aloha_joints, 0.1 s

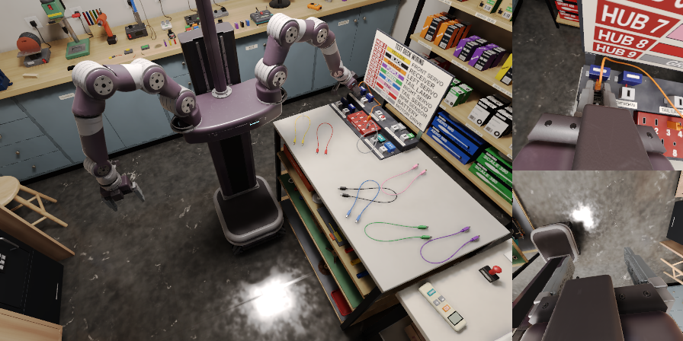R joints 60 29 25 105 0 22 -60, 237 -499 121, 0 0 -100, 0 -100 0, 94. L joints 102 22 75 54 -33 -15 23, -19 705 84, 0 67 -74, 100 0 0, 18. Torso joints 773. Base. Camera 968 -181 978, -61 17 -78, 36 93 -8
[1.782, 0.382, 1.308, 0.946, -0.572, -0.263, 0.398, 0.19, 1.051, 0.499, 0.432, 1.827, 0.000, 0.386, -1.051, 1.00, 0.773, 0.000, 0.000, 0.000]

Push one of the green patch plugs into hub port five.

[1.791, 0.270, 1.346, 1.030, -0.573, -0.273, 0.392, 0.19, 1.051, 0.501, 0.431, 1.825, 0.000, 0.386, -1.051, 1.00, 0.773, 0.000, 0.000, 0.000]
